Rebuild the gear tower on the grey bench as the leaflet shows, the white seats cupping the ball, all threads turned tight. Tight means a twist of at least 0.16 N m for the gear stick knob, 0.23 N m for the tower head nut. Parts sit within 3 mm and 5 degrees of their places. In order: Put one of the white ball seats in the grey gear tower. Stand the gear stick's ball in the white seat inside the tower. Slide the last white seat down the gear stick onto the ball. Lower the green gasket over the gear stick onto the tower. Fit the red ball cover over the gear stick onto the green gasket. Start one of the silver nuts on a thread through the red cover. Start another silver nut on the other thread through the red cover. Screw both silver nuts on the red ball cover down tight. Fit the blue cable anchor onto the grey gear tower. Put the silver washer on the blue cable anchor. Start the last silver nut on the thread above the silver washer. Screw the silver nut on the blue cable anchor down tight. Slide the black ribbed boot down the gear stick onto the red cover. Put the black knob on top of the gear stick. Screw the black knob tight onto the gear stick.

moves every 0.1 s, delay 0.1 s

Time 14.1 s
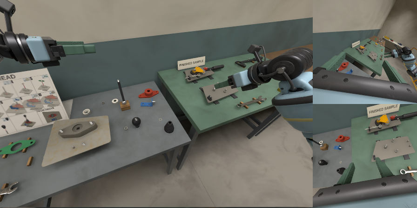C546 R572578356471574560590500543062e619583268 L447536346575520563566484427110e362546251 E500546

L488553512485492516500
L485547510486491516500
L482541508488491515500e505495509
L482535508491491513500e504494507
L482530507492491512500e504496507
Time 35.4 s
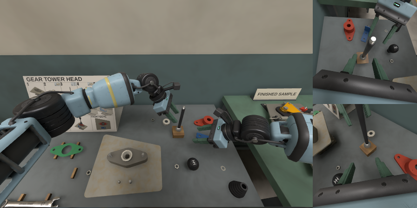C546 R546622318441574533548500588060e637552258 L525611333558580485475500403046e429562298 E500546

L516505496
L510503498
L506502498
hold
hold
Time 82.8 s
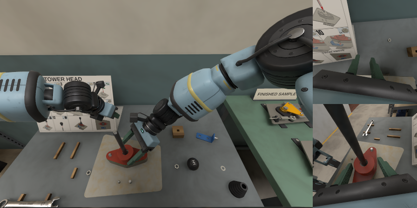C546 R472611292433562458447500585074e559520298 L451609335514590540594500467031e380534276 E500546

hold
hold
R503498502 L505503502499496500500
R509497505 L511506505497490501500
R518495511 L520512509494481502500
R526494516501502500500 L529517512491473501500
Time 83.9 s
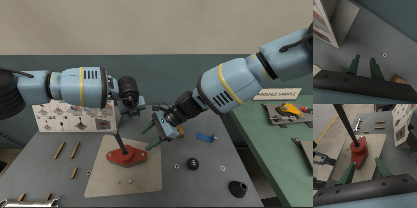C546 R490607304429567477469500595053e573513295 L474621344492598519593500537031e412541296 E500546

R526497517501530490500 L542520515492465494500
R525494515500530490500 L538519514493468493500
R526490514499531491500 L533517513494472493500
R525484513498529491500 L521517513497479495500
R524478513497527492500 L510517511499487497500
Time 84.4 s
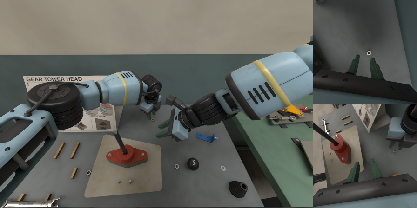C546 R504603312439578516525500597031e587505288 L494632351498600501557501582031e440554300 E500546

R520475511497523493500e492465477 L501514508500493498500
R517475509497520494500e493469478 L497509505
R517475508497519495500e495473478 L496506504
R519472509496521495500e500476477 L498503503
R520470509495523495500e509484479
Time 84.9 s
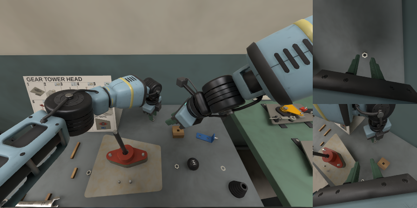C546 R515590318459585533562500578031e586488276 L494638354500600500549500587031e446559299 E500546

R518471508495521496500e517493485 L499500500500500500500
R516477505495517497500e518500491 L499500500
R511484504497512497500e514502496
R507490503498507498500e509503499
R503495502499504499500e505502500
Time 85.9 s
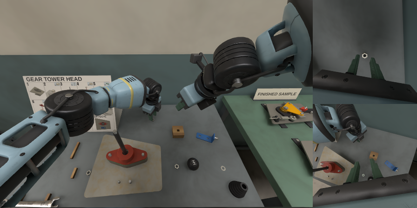C546 R524576321477590537584500554031e594485269 L494638354500600500549500587031e446560299 E500546

L500502500500491500500
L499504500500483499500
L499505500500482499500
L498505500500485500500
L500506500500490500500
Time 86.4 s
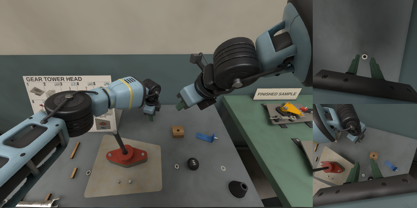C546 R524576321477590537584500554031e594485269 L494639354500600500531500595031e445560298 E500546

L500506500
L500505500
L500504500
L500505500
L500505500
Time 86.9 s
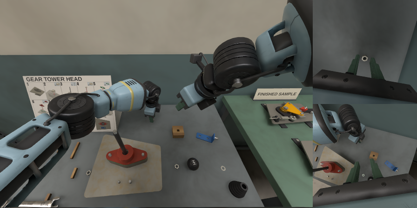C546 R524576321477590537584500554031e594485269 L494642354500600500523500597031e446562298 E500546

L500505500
L500506500
L500506500
L500505500
hold
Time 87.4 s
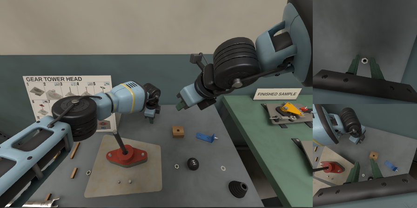C546 R524576321477590537584500554031e594485269 L494645354500600500523500597031e447564297 E500546

L500500500
hold
hold
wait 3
L501499501
L501499501499499500478
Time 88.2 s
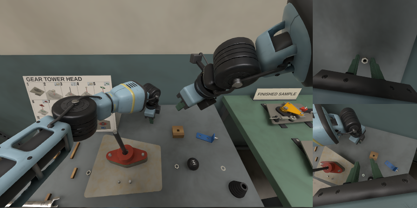C546 R524576321477590537584500554031e594485269 L494645354500600500523500597031e447564297 E500546

L501499500
hold
hold
hold
hold
L500493500501500500504
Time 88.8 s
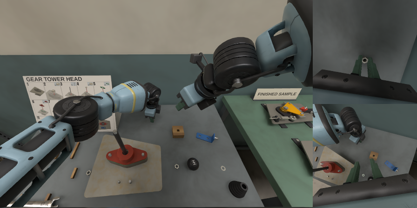C546 R524576321477590537584500554031e594485269 L494644354500600499522501598016e448564297 E500546

L499484499
L495471496500502500500
L490461491499504500500
L484455485499506500500
L479455480500508500500
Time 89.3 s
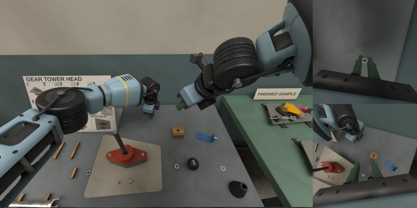C546 R524576321477590537584500554031e594485269 L492633352500600500525500597016e440556299 E500546

L476455478500509501500
L476456478499509501500
L479462481499508500500
L483469485499507500500
L488478489499505500500
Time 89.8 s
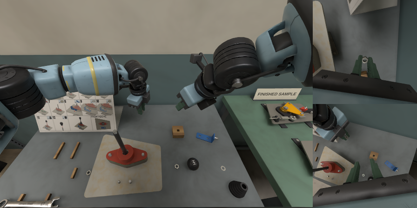C546 R524576321477590537584500554031e594485269 L482612343500600501538499593016e418541298 E500546

L493486494499503500500
L496494497
hold
hold
hold
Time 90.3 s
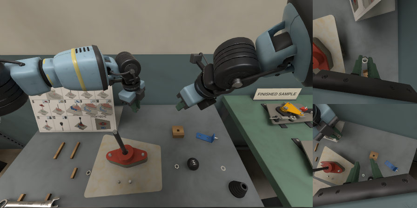C546 R524576321477590537584500554031e594485269 L477603339500600500544500590016e413538296 E500546

B498502500
B492507500
B484514500
L498499498501500500500 B477522500
B471528500
B466531500
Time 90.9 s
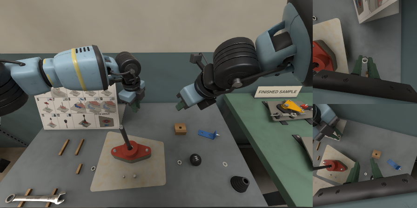C546 R524576321477590537584500554031e593485269 L477603339500600500544500590016e413538296 E500546

B464533500
L501500499 B465533500
B468530500
B472525500
B479519500
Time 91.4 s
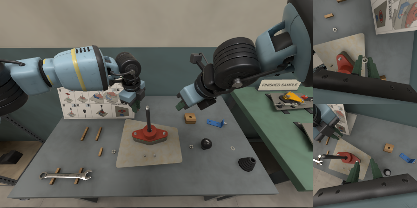C546 R524576321477590537584499554031e594485269 L477603339500600501544500590016e414538297 E500546

B487512500
B494505500
hold
hold
hold
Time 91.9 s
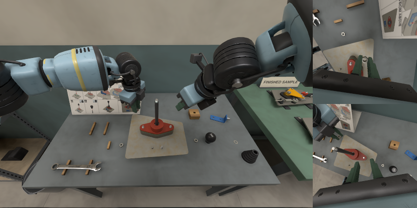C546 R524576321477590537584499554031e594485269 L477603339500600500544500590016e414538296 E500546

hold
hold
R503505500499504500500e501504504 L499500494500502500500
R506512500497509499500e502509509 L499500488500505500500
R511522500495516498500e500515515 L498500478500508500500
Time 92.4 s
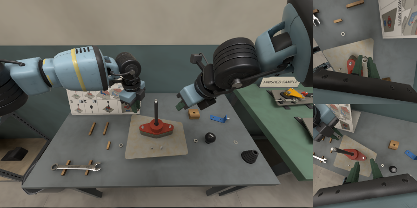C546 R524577321478590537586500552031e594486270 L477603338500600500545500589016e413538296 E500546

R515530499493523497500e499520520 L497500469500511500500
R518537498492529497500e501528525 L500500468499512500500
R520540498491532498500e505537527 L505501473499510500500
R521543498490534499500e509546527 L513504481499507500500
R520543498490534500500e513549523 L519506489500504500500
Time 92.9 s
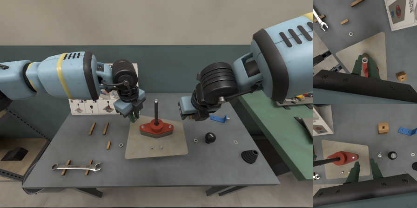C546 R532593321496595531599500510031e595499281 L477603324500600500560500580016e407537294 E500546

R519542498490533501500e517554518 L517505495
R519541497490533502500e516549512 L511503498
R518542496491534504500 L506501500
R516541497492534505500 L502500500
R515539498493531505500e514537500
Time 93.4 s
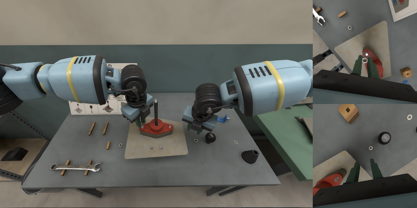C546 R542616319507599512586500450031e603524289 L484605320500600500563500578016e412537296 E500546

R514536499494527505500e516536497
R514532501496520505500
R513527503498513503500
R509518504499506501500
R506511503500502500500
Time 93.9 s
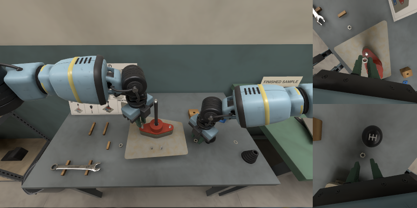C546 R550634319500600500557500417031e609540288 L484605321500600500563500578016e412538296 E500546

R503504503
R501501501
hold
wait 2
R500501501
R499502502
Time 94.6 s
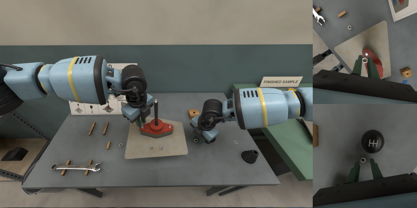C546 R552637320500600500555500416031e609541288 L484605321500600500563500578016e412538296 E500546

R499504503500500501500
R499504503
R500505503
R500505502
R500505500
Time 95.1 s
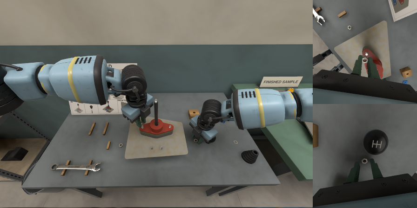C546 R551639322500600500555500417031e609543289 L484605321500600500563500578016e412538296 E500546

R500505500
R500505500
R500505500
R500505500
R500505500
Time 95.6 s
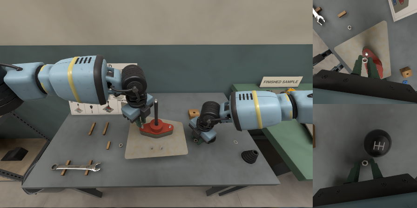C546 R551642322500600500555500417031e608545289 L484605321500600500563500578016e412538296 E500546

R500506500
R500506500
R500500500
hold
hold
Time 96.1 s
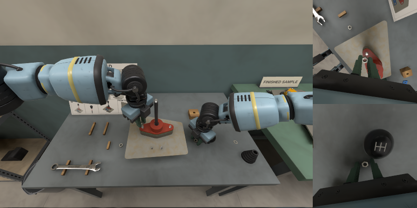C546 R551643322500600500555500417031e608546290 L484605321500600500563500578016e412538296 E500546

hold
hold
hold
R501499500499500500500
R501499500499500500478
hold
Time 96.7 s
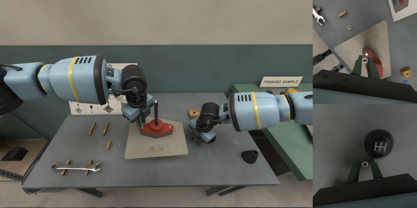C546 R551643322500600500555500417031e608546289 L484605321500600500563500578016e412538296 E500546

hold
hold
hold
hold
R500493500500500500504
R498484500
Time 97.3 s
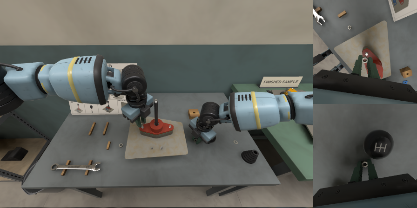C546 R552643322500600499555500417016e608546289 L484605321500600500563500578016e412538296 E500546

R493472500500499500500
R486462500500498499500
R476457500500496500500
R468457501500495500500e482476508
R465458501500495500500
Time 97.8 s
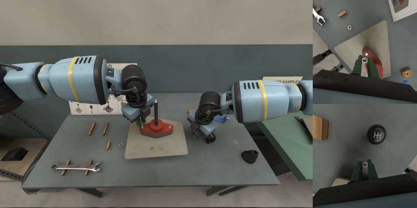C546 R547630322500600500557500418016e607538289 L484605321500600500563500578016e412538296 E500546

R464458501500495500500
R466463500500495500500
R467468501500496500500
R467480500
R468492500500499500500
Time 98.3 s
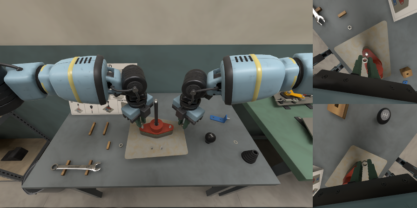C546 R527607322500600500564500424016e595527294 L484605321500600500563500578016e412538296 E500546

R475500500500499500500
R484502501
R493502500
hold
hold
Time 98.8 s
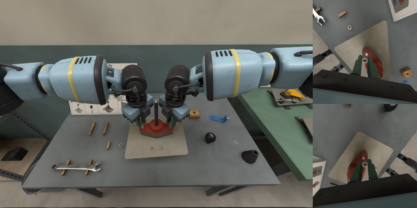C546 R516605322500600500565500424016e586527297 L484605321500600500563500578016e412538296 E500546

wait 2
R500501501 L500501501
R501503502 L500503502
R501504503 L501504502
R501504503 L501505503
R500504502 L501505503
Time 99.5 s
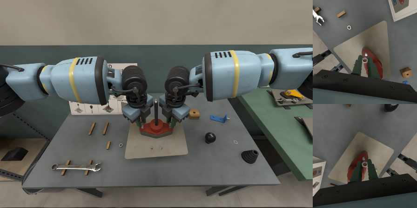C546 R516606323500600500565500424016e586528297 L484606321500600500563500578016e412538296 E500546

R500505502 L500505503
R500505501 L500505502
R500505500 L500505501
R500505500 L500505500
R500505500e499499500 L500505500
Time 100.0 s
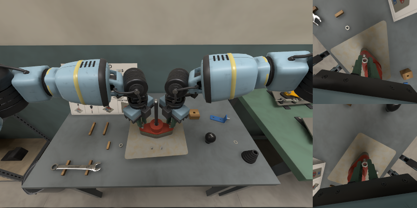C546 R516609323500600500565500424016e585529297 L485609323500600500563500578016e413540296 E500546

R500505500 L500506500
R500505500 L500505500
R500506500 L500505500
R500505500 L500505500
R500504500 L500506500
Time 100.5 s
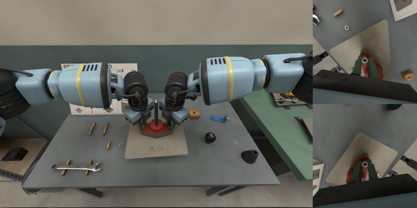C546 R516611323500600500565500424016e585530298 L484611323500600500563500578016e413541296 E500546

R500505500 L500505500
R500507500 L501506500
R500500501 L500500501
R500500500
hold
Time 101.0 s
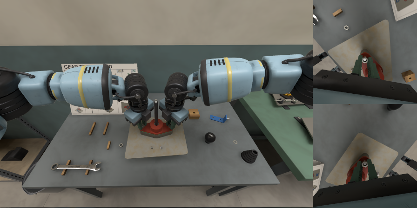C546 R516612324500600500565500424016e584531298 L484613323500600500563500578016e414542297 E500546

hold
hold
hold
R500500500499517500507 L500500500500507500507
R500500500499535500500 L500500500500514500500
R500500500499542499500 L500500500500517500500
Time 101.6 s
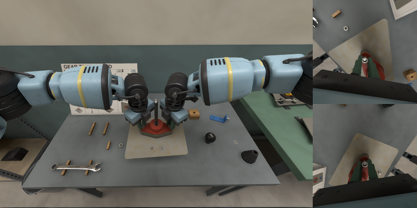C546 R516612324500600500552500414016e585530298 L484613323500600500568500573016e413542296 E500546

R500500500499539499500 L500500500500516500500
R499500500500525500500 L500500500500510500500
R499500500500506500510 L500500500500500500510
R500500501500477500508 L500500500500476500508
R500501500500453500500e501502500 L500501500500453500500
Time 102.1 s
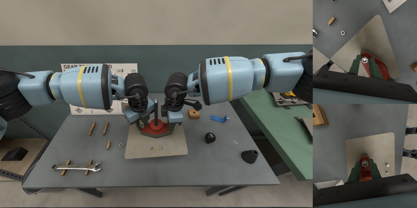C546 R516612324500600500510500401027e584529298 L484613323500600500579500561026e413542296 E500546

R500501500501443501500 L500501500499443500500
R500500500501445501500 L501500500499445500500
R501500500500464500500 L500500500500465500500e500497500
R500500500500490500489 L500500500500491500489
R499500500500522500500 L500500500500522500500
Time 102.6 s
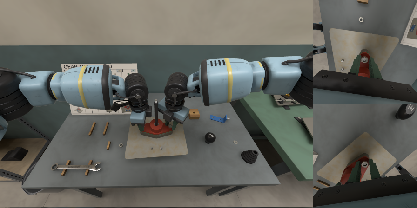C546 R516612324500600500581500442025e585532298 L485613323500600500508500600024e414543296 E500546

R500500500500547500500 L500500501501546500500
R500500500499558499500e498492499 L500500501501558500500
R500500500499556499500 L500500501501556500500
R500500500499535499500 L500500500500535500500
R500500500500509500510 L500500500500509500510
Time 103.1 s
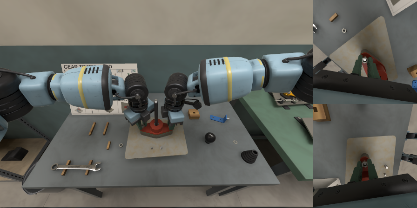C546 R516612324500600500513500401017e584529298 L484613323500600500578500563017e413543297 E500546

R500500500500478500507 L500500500500478500507
R500500500500454501500 L500500500500453500500e500497500
R500500500500442501500 L500500500500442500500
R500500500501445501500e502503500 L501499500500445500500
R500501500501465500500 L500500500499465499500
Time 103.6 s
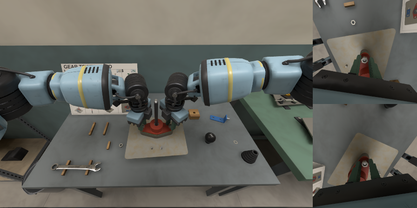C546 R516612323500600500569500427024e585531298 L484613323500600500526500597024e414542296 E500546

R500500500500490500490 L500500500500491499490
R500500500500522500500 L500500500500522500500
R500500500500547499500 L500500501500547501500
R500500500499558499500 L500500501501558500500e500498500
R500500500499555499500 L500500501501555500500
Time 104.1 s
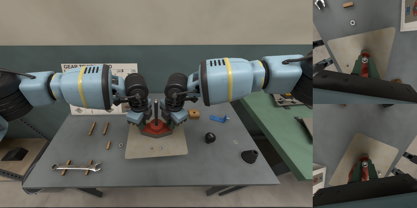C546 R516612324500600500549500413017e584531298 L484613322500600500549500587017e413543297 E500546

R500500500499535500500 L500500501501535500500
R500500500500510500510 L500500500501510500510
R500500501500478500507 L500500500500478500507
R500500500500453500500e501502500 L500500500500453500500
R500500500500443501500 L500501500499443500500
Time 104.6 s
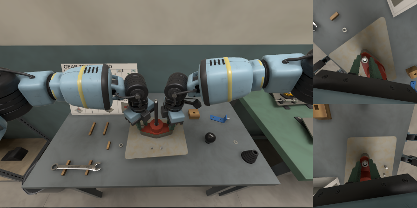C546 R516612324500600500523500403024e584530298 L484613323500600500571500570024e413543296 E500546

R500500500501445501500 L500500500499445500500
R501501500501465500500 L500500500500465500500
R500500500500491500490 L500500500500491500490
R499499500500522500500 L500500500500522500500e500497500
R500500500499547500500 L500500501501546500500
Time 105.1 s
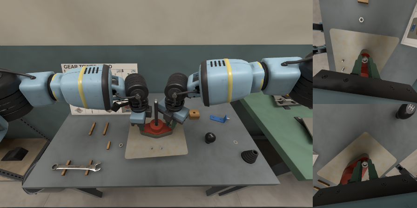C546 R516613324500600500581500441017e585532298 L484613322500600500508500600017e413543296 E500546

R500500500499557499500e495492500 L500500501501558500500
R500500500499555499500 L500500501501556500500
R499500500500535499500 L500500501501535500500
R499500500500510500510 L500500501500509500510
R499500500500478500507 L500500500500478500507
